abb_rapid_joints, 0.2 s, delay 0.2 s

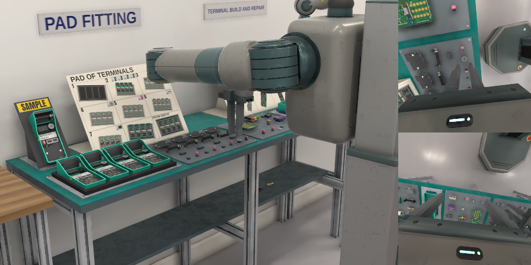R joints -20 120 18 126 -69 71 -138, 437 -415 214, 0 0 -100, 0 100 0, 128. L joints 84 0 -94 92 -96 87 0, 517 -135 45, 0 1 -100, -100 4 0, 26. Torso joints 617. Base. Camera -617 1140 572, 69 -66 -30, -70 -72 -1
T_ROB_R: MoveAbsJ [-20.1,119.8,18.3,125.9,-69.2,70.6,-137.7], vmax, fine, tool0;
T_ROB_R: g_MoveTo 128.0;
T_ROB_L: MoveAbsJ [83.8,-0.4,-93.7,91.6,-96.3,86.7,0.2], vmax, fine, tool0;
T_ROB_L: g_MoveTo 25.9;
Set_torso [616.7];
Set_base [0.0,0.0,0.0];

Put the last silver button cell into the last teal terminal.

T_ROB_L: MoveAbsJ [83.5,-1.8,-93.9,90.7,-96.8,86.3,0.6], vmax, fine, tool0;
Set_base [0.1,0.0,0.0];
